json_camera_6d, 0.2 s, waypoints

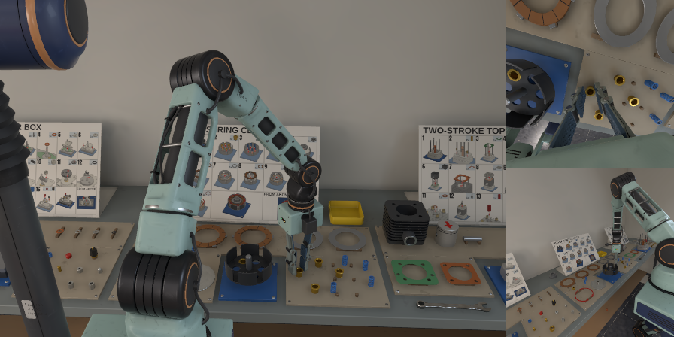R 118 248 1220, 1 88 47, 89 -22 40, 22. Base. Camera 824, -2 -88 -47
{"arm": {"position": [0.118, 0.248, 1.220], "rotation": [-0.453, -0.416, 0.789, 0.891, -0.220, 0.396], "gripper": 0.022}, "base": [0.000, 0.000, 0.000]}

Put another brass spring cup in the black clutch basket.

{"arm": {"position": [0.117, 0.238, 1.215], "rotation": [-0.453, -0.416, 0.789, 0.892, -0.221, 0.395], "gripper": 0.018}, "base": [0.000, 0.000, 0.000]}
